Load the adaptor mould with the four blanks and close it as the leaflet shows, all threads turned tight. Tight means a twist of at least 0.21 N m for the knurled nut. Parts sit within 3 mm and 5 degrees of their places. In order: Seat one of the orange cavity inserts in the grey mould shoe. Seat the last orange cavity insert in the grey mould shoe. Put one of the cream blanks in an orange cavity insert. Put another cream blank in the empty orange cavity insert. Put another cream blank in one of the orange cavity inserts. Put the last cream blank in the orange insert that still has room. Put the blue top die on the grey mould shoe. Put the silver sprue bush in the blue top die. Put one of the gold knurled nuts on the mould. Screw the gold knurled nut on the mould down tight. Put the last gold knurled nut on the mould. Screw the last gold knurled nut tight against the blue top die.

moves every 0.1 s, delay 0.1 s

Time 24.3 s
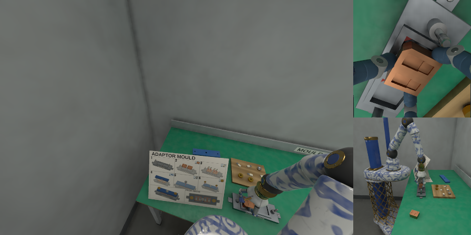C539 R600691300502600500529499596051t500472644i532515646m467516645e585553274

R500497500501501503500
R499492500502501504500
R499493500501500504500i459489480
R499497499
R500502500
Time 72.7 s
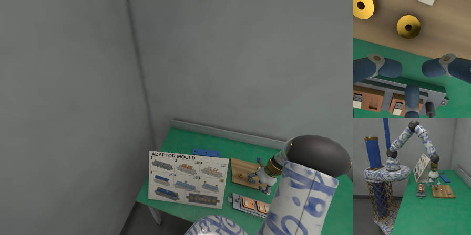C539 R621686322500600500581500442026t500479633i518510633m482510633e580560288

R505503522500548499500
R506504523500548499500
R506505525500548500500
R506507525500546500500
R505510520500536500500
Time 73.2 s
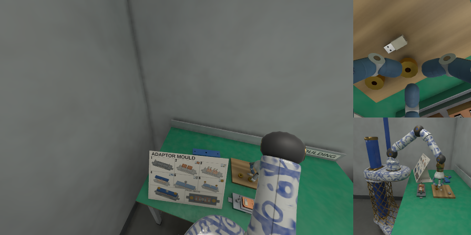C539 R624688334500600500508500400026t500479633i518510633m482510633e574569300

R503511514500524499500
R502507506501512499500
R500502502
R500500500500500500500
hold
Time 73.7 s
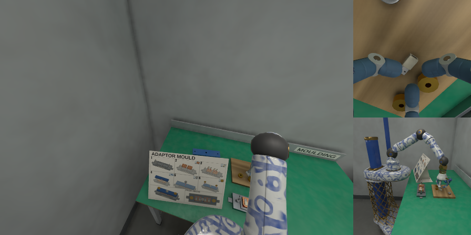C539 R625691339500600500477500403026t500479633i518510633m482510633e572576305

hold
R500507499500502500500
R500515498500503500500
R500517499
R500513499500501500500
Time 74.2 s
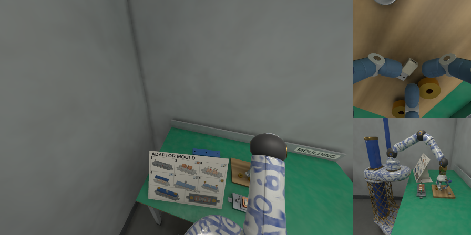C539 R625696339500600500475500403026t500479633i518510633m482510633e573579306

R500507499
hold
hold
Rt500504500i498499500m502499500
Rt500506500i496498500m504498500
Ri496498500m504498500
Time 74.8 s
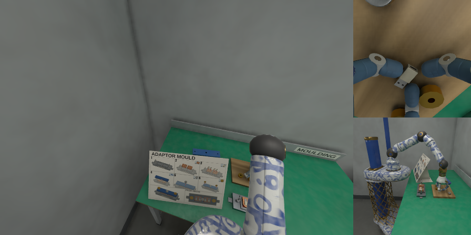C539 R625698339500600500474500403023t500481633i517510633m483510633e574581307

Rt500501500i498499500m502499500
Rt500501498i498499498m503498498
R500500500
Rt500502499i498499499
hold
